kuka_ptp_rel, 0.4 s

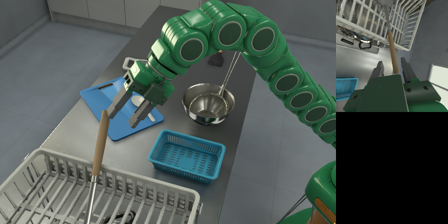R joints 23 17 -3 -3 14 33 -89, 861 -180 1383, 66 -2 -75, 74 -17 65, 50. Camera 1016 340 1894, -33 -65 -68, -90 44 2

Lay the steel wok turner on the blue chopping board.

PTP_REL {A1 -1.75, A2 0.73, A3 0.73, A4 -1.17, A5 -1.31, A6 0.79, A7 0.26}
